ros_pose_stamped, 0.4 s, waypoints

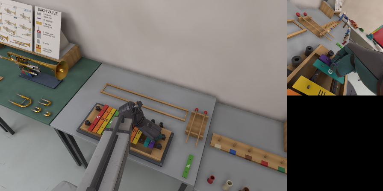R 543 185 72, 7 -3 -100, 35 -93 5, 4, tips 16 39 120, 22 55 121, 6 62 123, -8 29 63, -17 31 56. Base. Camera 130 -120 1000, 48 44 -76, 68 -73 1
pose: {position: {x: 0.5433, y: 0.1849, z: 0.0721}, orientation: {x: 0.983, y: 0.181, z: 0.031, w: 0.022}}
gripper: {position: 0.0044}
thumb: {thumb_x: 0.0159, thumb_y: 0.0391, thumb_z: 0.1199}
index: {index_x: 0.0223, index_y: 0.0552, index_z: 0.1208}
middle: {middle_x: 0.0058, middle_y: 0.0618, middle_z: 0.1231}
ring: {ring_x: -0.0077, ring_y: 0.0291, ring_z: 0.0635}
little: {little_x: -0.0172, little_y: 0.0308, little_z: 0.0564}
base: {forward: 0.0000, left: 0.0000, turn_left: 0.000}

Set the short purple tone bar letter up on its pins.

pose: {position: {x: 0.5428, y: 0.1848, z: 0.0720}, orientation: {x: 0.983, y: 0.181, z: 0.031, w: 0.022}}
gripper: {position: 0.0167}
thumb: {thumb_x: 0.0149, thumb_y: 0.0309, thumb_z: 0.1221}
index: {index_x: 0.0236, index_y: 0.0640, index_z: 0.1227}
middle: {middle_x: 0.0059, middle_y: 0.0638, middle_z: 0.1227}
ring: {ring_x: -0.0091, ring_y: 0.0312, ring_z: 0.0765}
little: {little_x: -0.0175, little_y: 0.0325, little_z: 0.0702}
base: {forward: -0.0001, left: -0.0002, turn_left: 0.000}
